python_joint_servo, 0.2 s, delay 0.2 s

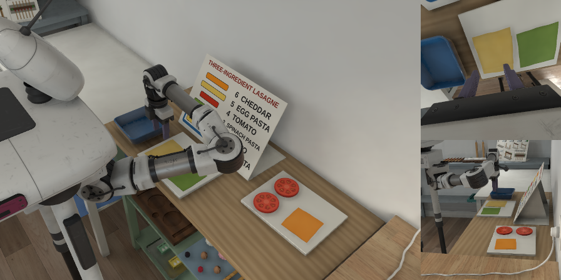R joints 38 98 -72 129 -72 98 -85, 550 163 967, 0 1 -100, -2 -100 -1, 54. Torso joints 583. Camera 10 -772 1848, 48 59 -65, 78 -63 0
arm.servo_j([0.669, 1.711, -1.251, 2.257, -1.258, 1.716, -1.490])
arm.gripper.move(0.054)
torso.move(0.583)

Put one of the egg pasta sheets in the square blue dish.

arm.servo_j([0.698, 1.688, -1.281, 2.251, -1.301, 1.712, -1.535])
